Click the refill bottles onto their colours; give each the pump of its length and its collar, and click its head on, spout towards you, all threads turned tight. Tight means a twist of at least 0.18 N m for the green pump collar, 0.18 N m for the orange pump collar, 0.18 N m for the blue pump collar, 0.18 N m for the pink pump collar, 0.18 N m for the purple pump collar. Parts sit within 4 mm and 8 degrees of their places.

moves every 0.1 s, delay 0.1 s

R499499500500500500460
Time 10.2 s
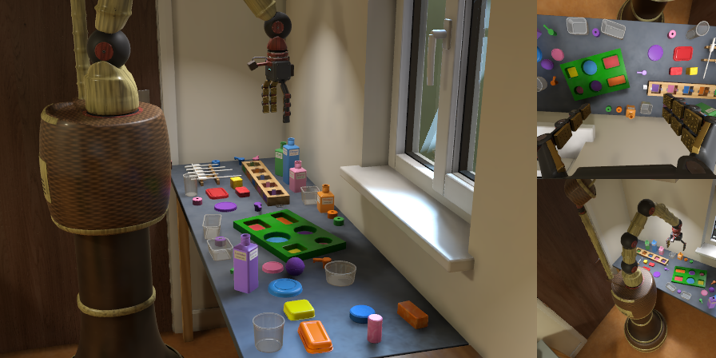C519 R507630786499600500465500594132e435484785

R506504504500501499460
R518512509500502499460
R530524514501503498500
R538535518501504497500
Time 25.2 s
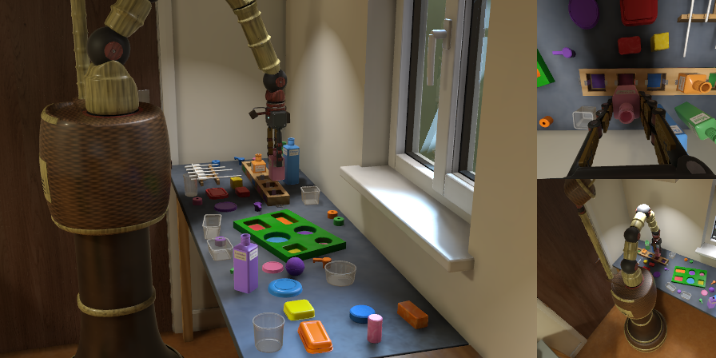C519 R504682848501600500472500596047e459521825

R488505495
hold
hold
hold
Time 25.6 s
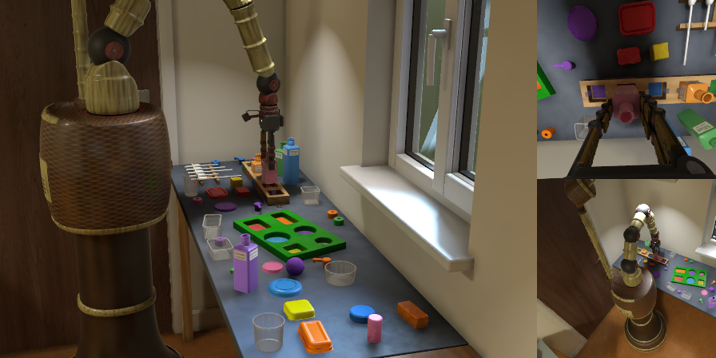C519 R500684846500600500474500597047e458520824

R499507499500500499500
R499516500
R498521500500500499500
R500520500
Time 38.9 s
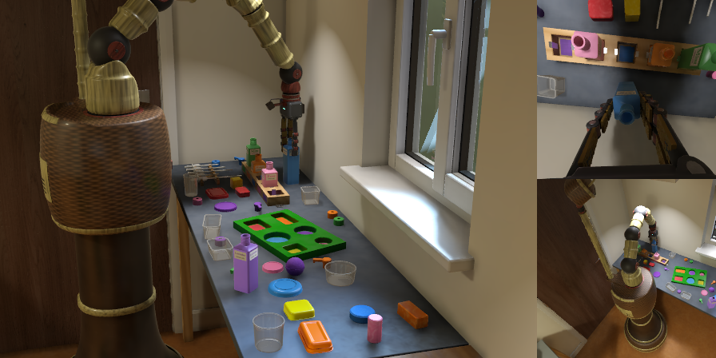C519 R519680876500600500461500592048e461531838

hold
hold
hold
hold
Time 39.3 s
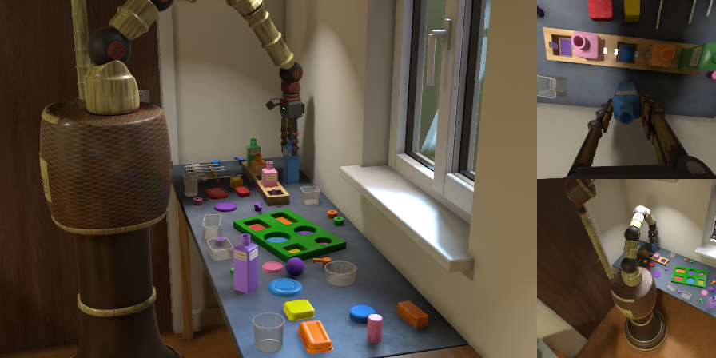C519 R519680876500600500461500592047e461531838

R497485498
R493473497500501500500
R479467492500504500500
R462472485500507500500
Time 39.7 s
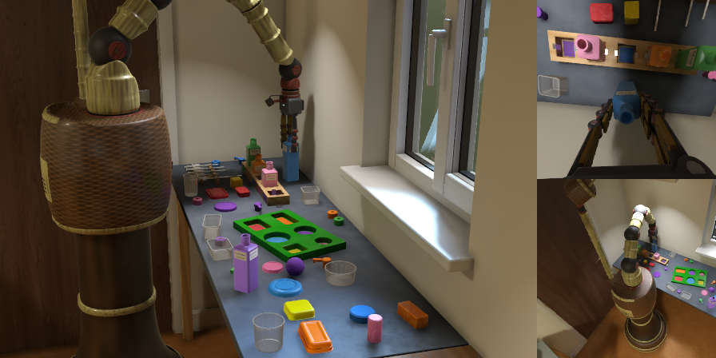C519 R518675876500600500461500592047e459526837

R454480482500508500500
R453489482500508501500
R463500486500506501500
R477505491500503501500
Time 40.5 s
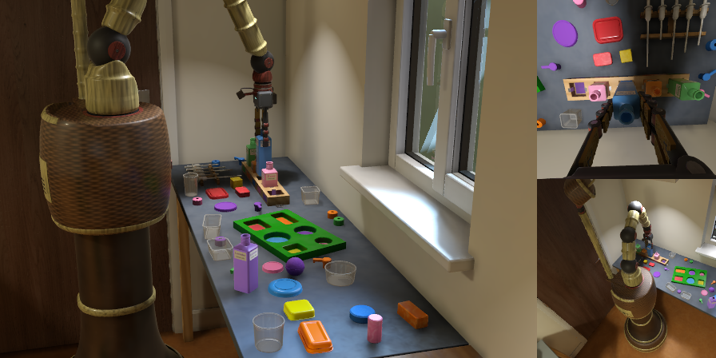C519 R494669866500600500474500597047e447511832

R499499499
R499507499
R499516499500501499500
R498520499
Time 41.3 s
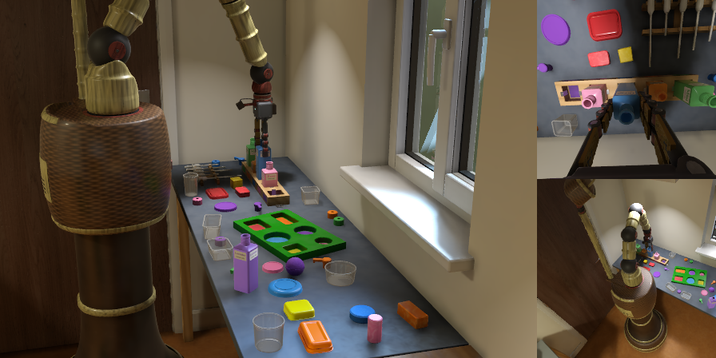C519 R494678867501600500475500597047e451518835

hold
hold
R498506498
R498500498500500500512
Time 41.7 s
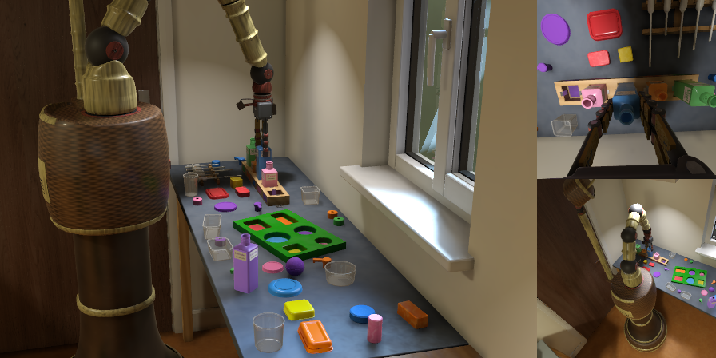C519 R494678867501600500475500597047e451519836

R498498498
hold
hold
hold
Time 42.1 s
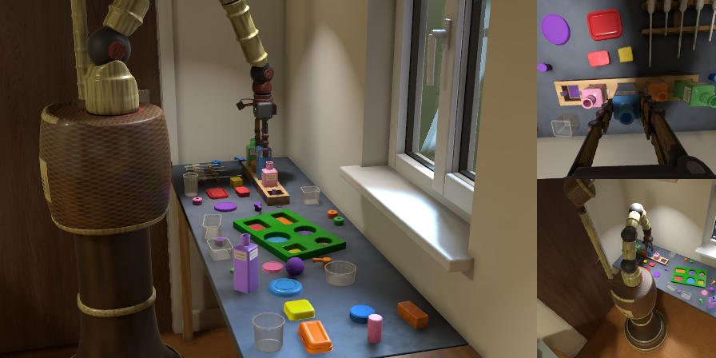C519 R494678867501600500475500597047e451518835

hold
hold
hold
hold
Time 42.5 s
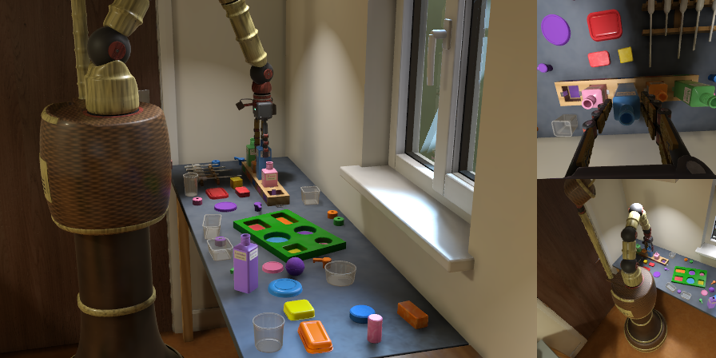C519 R494678866501600500475500597059e451518835

hold
R500482499
R500465498500500500504
R500453494501499499500
R497455484500498500500
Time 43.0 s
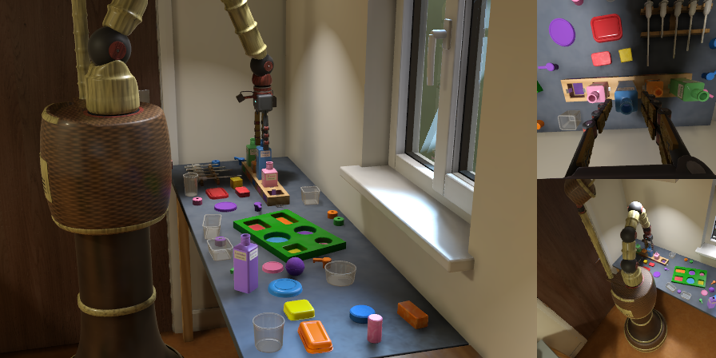C519 R494669866501600500475500597059e448513833

R498469463500496500500
R497486441500494501500
R496498429499493501500
R497501428499493500500
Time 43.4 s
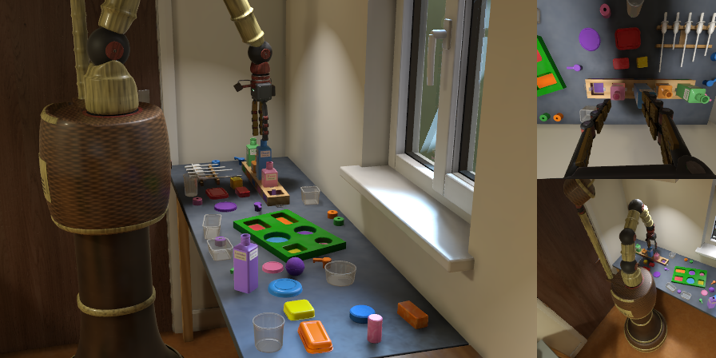C519 R493659848501600501468499595063e443502822

R496502429499492500500
R495502429499492500500
R495502428499493500500
R495502428499493500500
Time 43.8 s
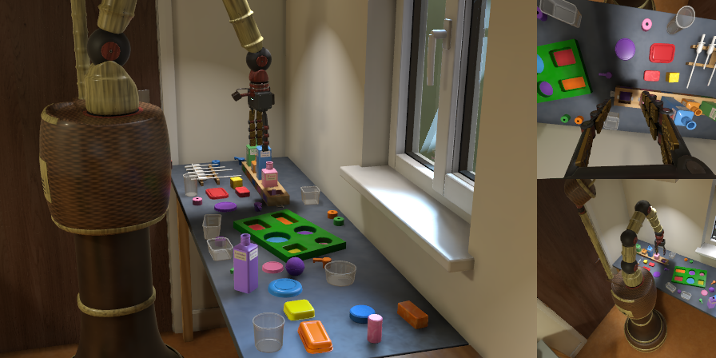C519 R493660819501600501458499591063e445498806

R496502428499492500500
R496502428498492500500
R496502428498493500500
R495501428498493500500
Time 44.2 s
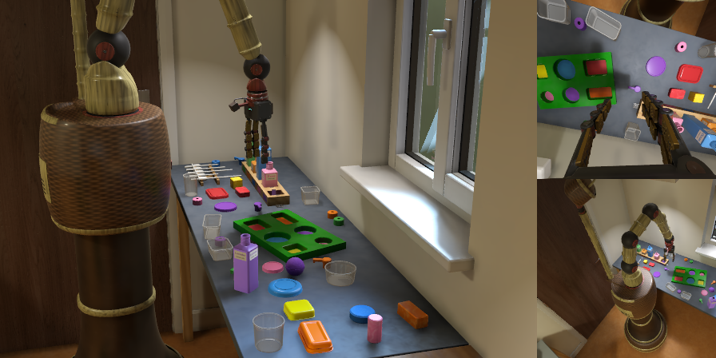C519 R491661789500600501448499585063e446497788

R495501428498492500500
R495502429498492500500
R495502429499492500500
R495502429499493500500
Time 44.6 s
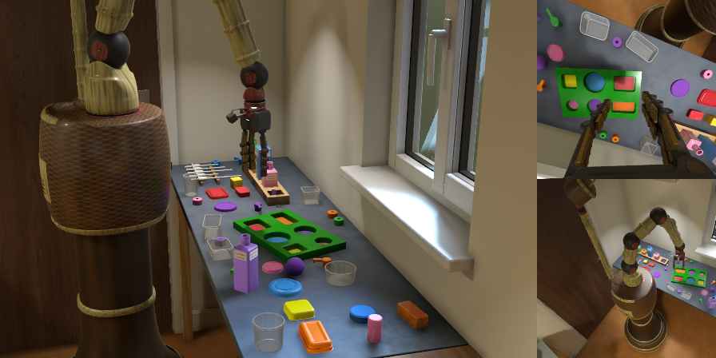C519 R490662759500600502438499579063e446498771

R495501429498493500500
R495501430498492500500
R495501430498492500500
R495502429498493500500
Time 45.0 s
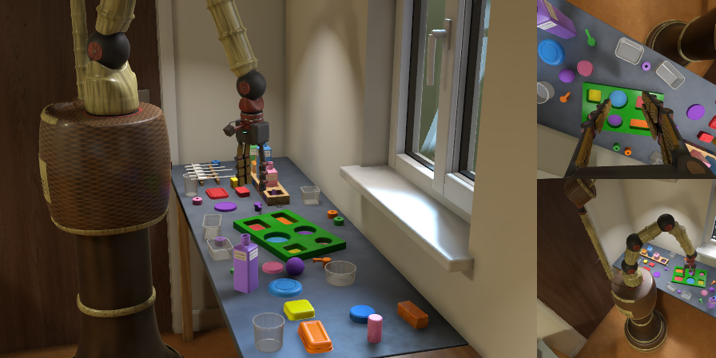C519 R489663729500600502430499571063e444502753

R495501429498493500500
R495501429498492500500
R495501430498492500500
R495501430498493500500
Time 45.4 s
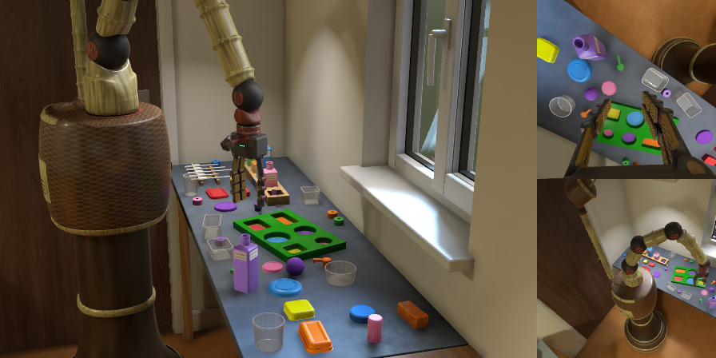C519 R488664699500600501422499563063e442507737

R495501430499493500500
R495503433499493500500
R496507447498494500500
R497509464498496500500
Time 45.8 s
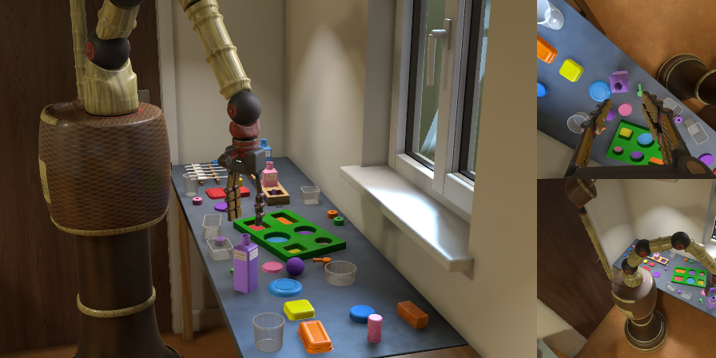C519 R487666670500600502416499554063e440516722

R498506482
hold
hold
hold
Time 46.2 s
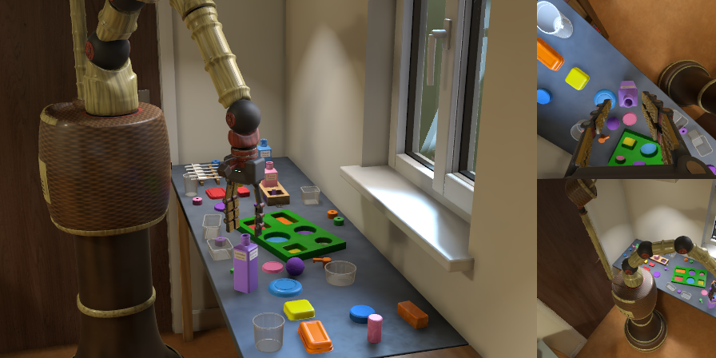C519 R487668664500600501415499552063e440521716

Re503500496
hold
R498504502
R498513505
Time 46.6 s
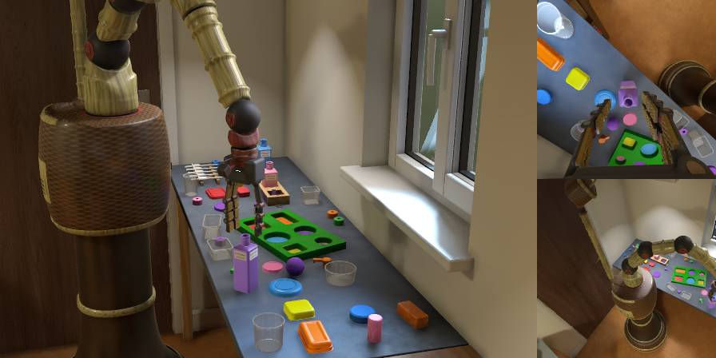C519 R487669663500600500415500552063e441521716

R498522506
R499526503
R499526501
R499525501
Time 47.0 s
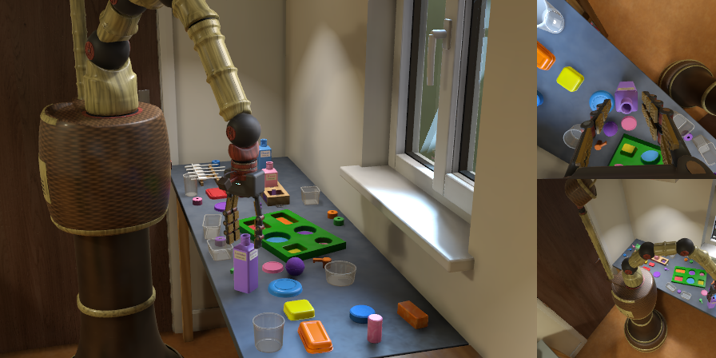C519 R487679665499600500415499552063e443526714

R498517501500500499474
R498507502
hold
hold
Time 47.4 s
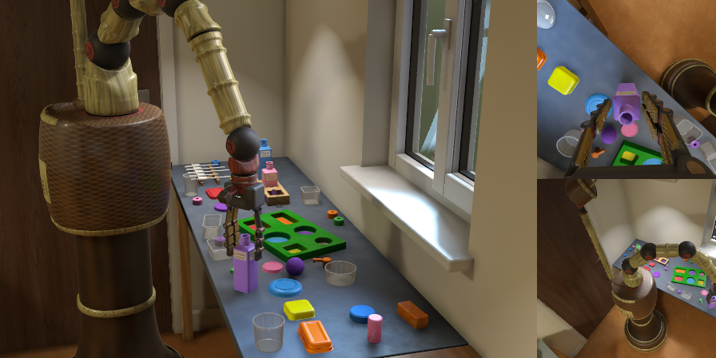C519 R487685665500600501415500552062e444532712

hold
hold
hold
hold
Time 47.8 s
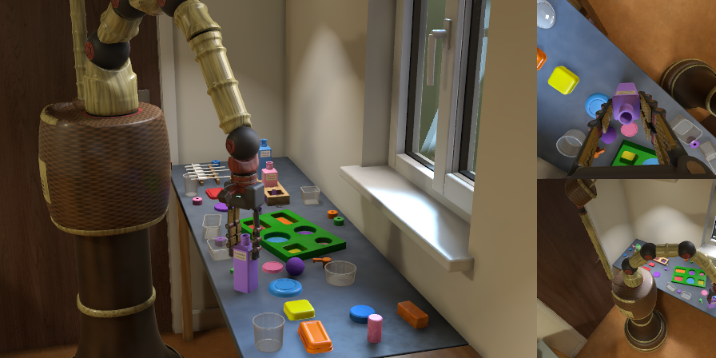C519 R487685665500600501415500552047e444532712

hold
hold
hold
hold
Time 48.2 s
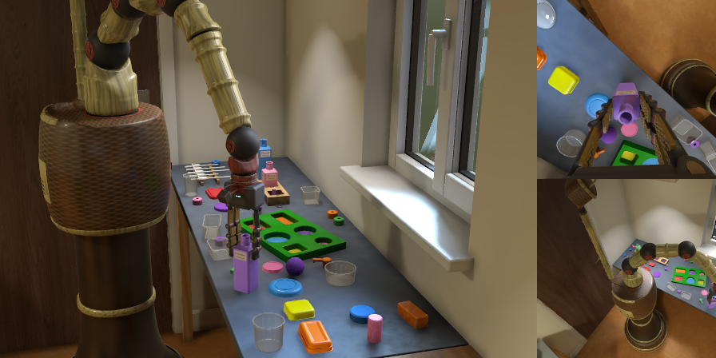C519 R487685665500600501415500552047e444532712

hold
hold
R498499502
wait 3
R499483504
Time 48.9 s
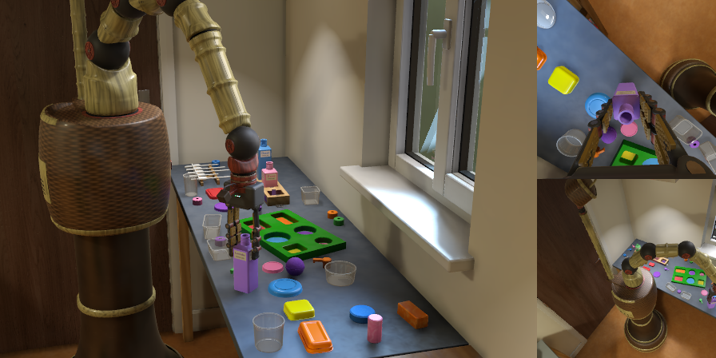C519 R487685665500600500415500552047e444532712

R500467511500501500500
R504459528499504500500
R505466548500507500500
R507479560500509500500
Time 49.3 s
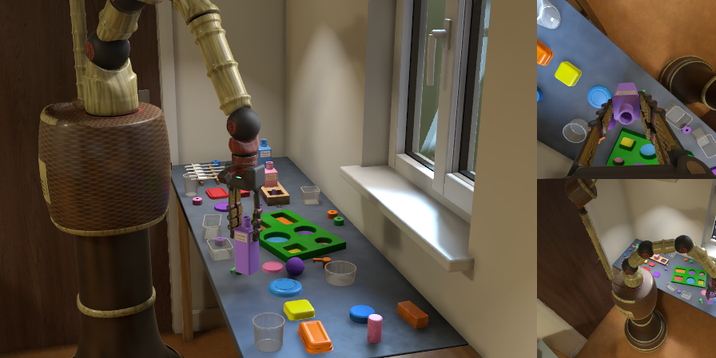C519 R488673674501600499417501556047e443522718

R508492565501509500500
R509499566502509500500
R509500565502509500500
R508499566501509500500
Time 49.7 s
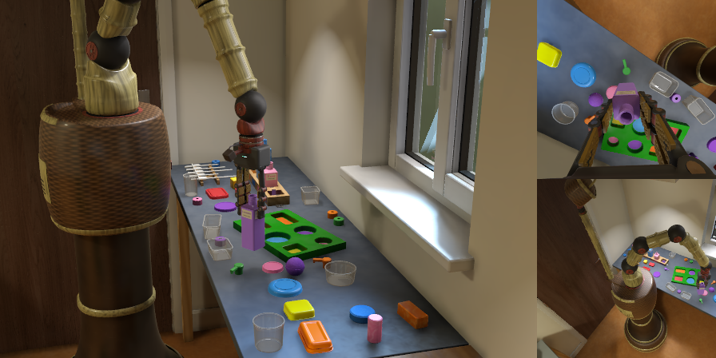C519 R491670701500600499425501566047e446513733

R507499567501509500500
R508498567501509499500
R509499567501509499500
R509499567501509500500
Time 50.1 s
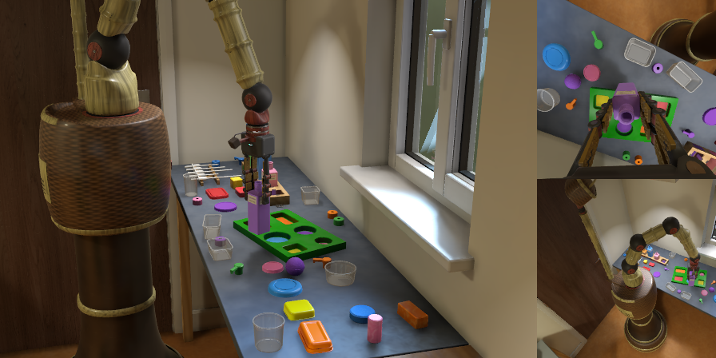C519 R494670729500600499435501576047e450508749

R509499567502508500500
R508499567502508499500
R508499567501509499500
R508499567501509500500
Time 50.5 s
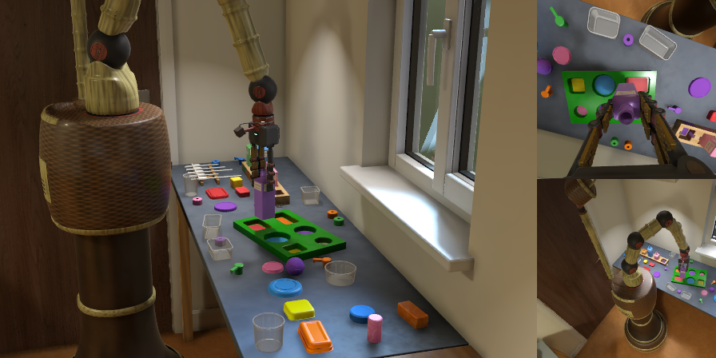C519 R497671757501600499445501583047e453506765

R509499567501509500500
R509499567502509500500
R509499567502509499500
R509498567502509499500
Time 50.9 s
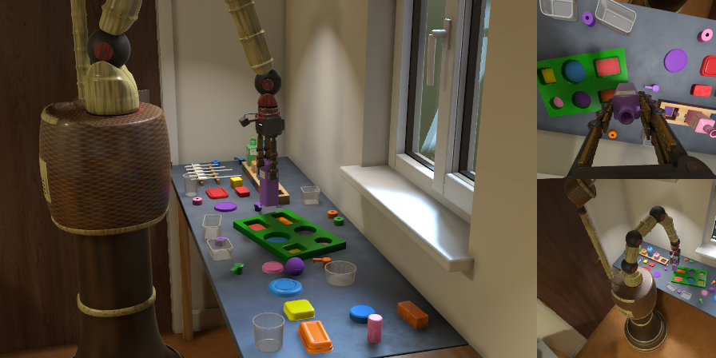C519 R500671786500600499457501590047e456506783

R509498568501509500500
R509499567501509500500
R508501564501508500500
R506505550502506499500
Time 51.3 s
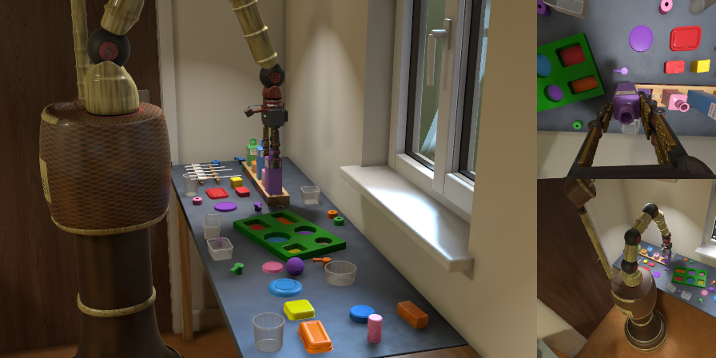C519 R504671814500600499469501595047e456508801

R504507534502504499500
R503505516502503500500
R502501504501501500500
hold
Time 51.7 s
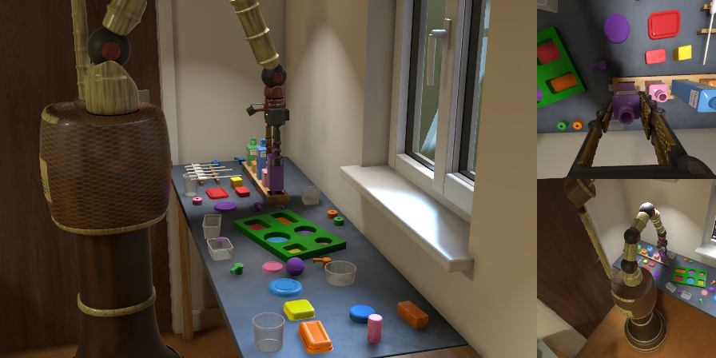C519 R505674827501600500474500597047e457512810

hold
hold
hold
R500498499
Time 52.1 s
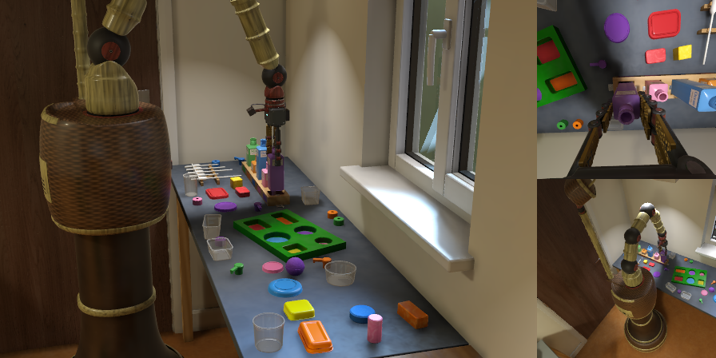C519 R505674826501600500474500597047e457512810

R500498498
hold
hold
hold
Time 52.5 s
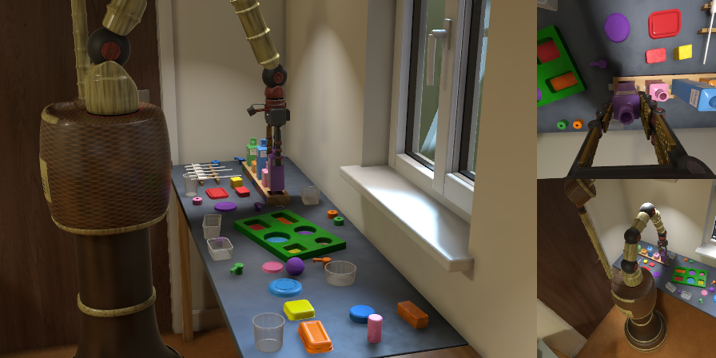C519 R505674826501600500474500597047e457512810

R499508500
R498517500500501500500
R497521499
R500519500500500500500
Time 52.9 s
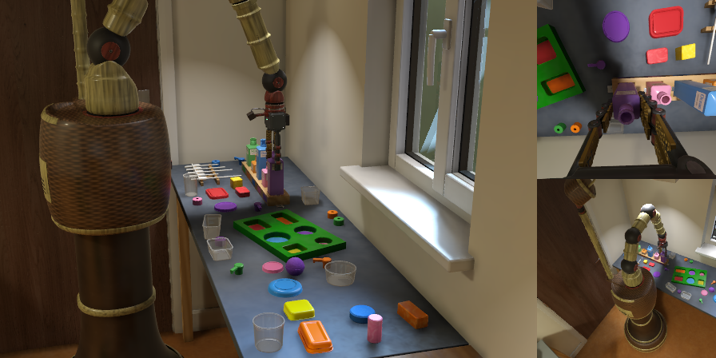C519 R505679826500600500475500597047e459515811

R499520499
R498518499
R498515499
hold
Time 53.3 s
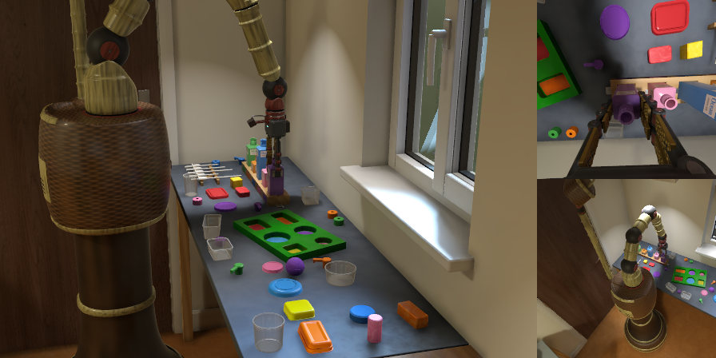C519 R505684826500600500475500597047e462520812

hold
R498507499
R498501499500500500512
R498499499
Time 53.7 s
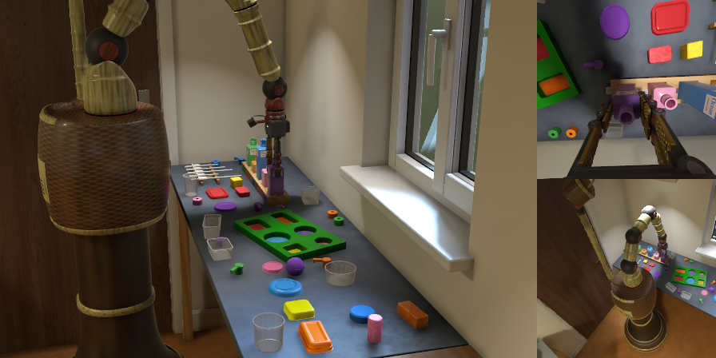C519 R505684826500600500475500597047e463521812

hold
hold
hold
hold
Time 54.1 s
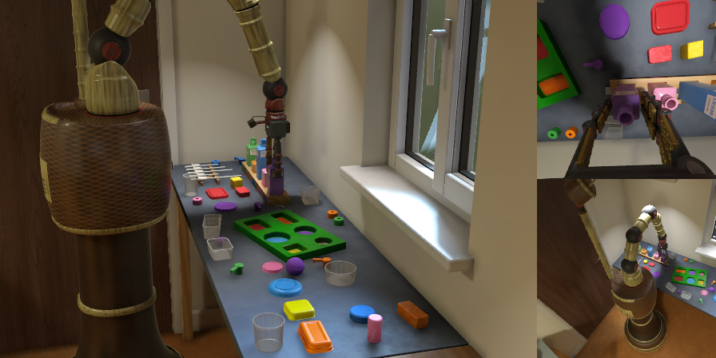C519 R505684827500600500475500597059e462520812

hold
hold
R500499499
hold
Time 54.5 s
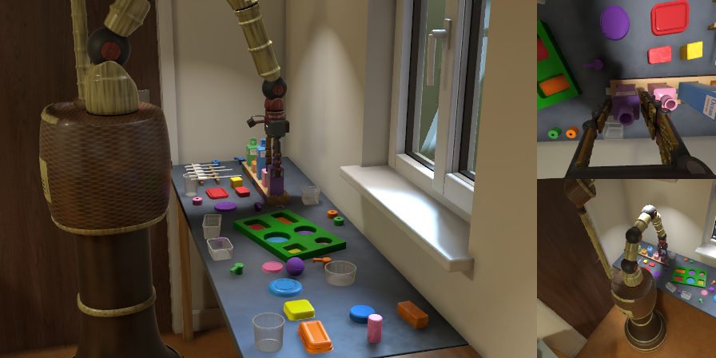C519 R505684826500600500475500597059e462520812

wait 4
R499498499
hold
hold
hold
R499483499
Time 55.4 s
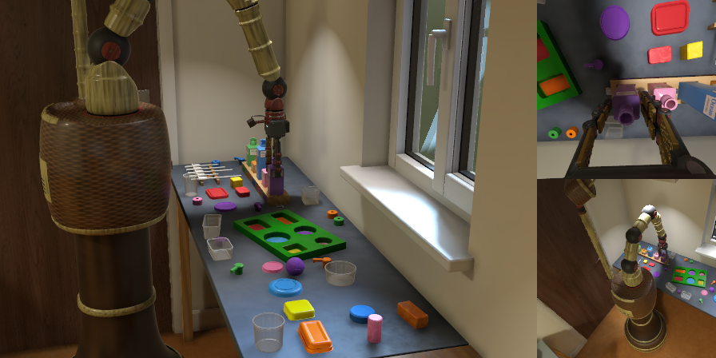C519 R505684826500600500475500597059e462519812

R498466499500500500464
R495455501500500499500
R488458505501500498500
R470477516502502497500
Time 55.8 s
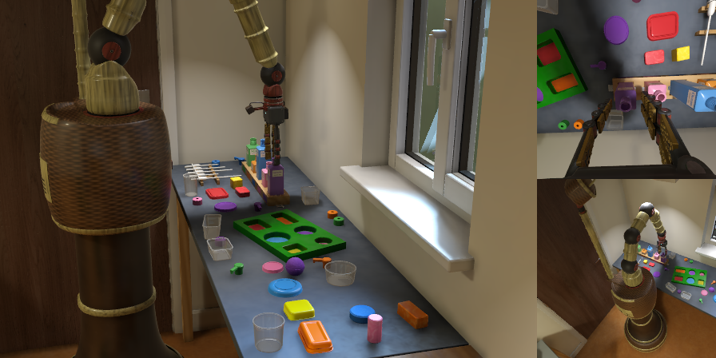C519 R503670827502600500474501597059e456511810

R452499526503504496500
R442513531503503496500
R441515533503502496500
R441516532504501497500
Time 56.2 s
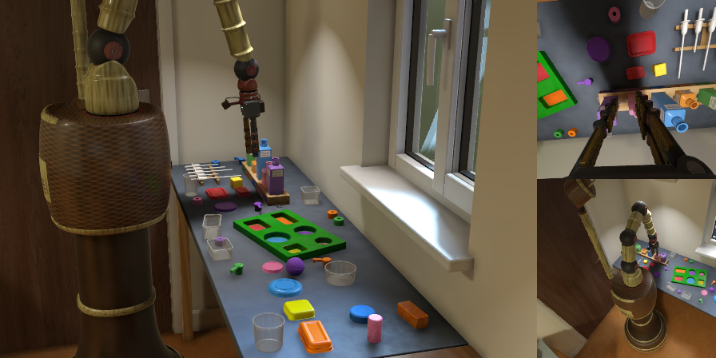C519 R483670838508600503478498598031e445504816

R441516531505501497500
R441517531506500497500
R440517532506498497500
R439516534506497497500
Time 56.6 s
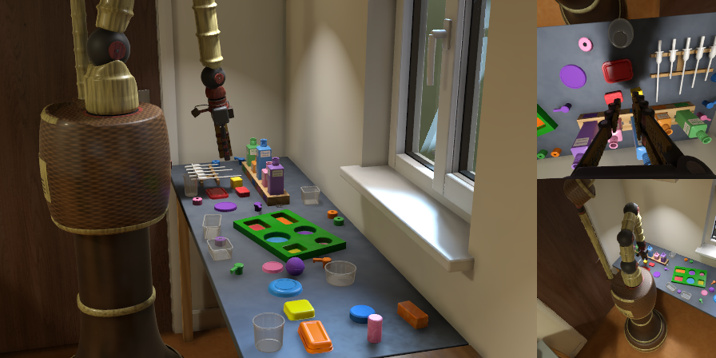C519 R459677850513599510479493597023e436506828

R439516534507496497500
R442522532508496498500
R449528528508496499500
R466532518505496500500
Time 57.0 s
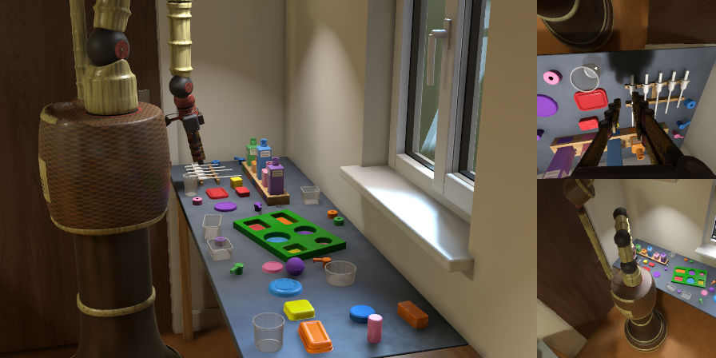C519 R434686863517597519473486595023e421513843

R483531508
R495519502501499501500
R498506499
hold
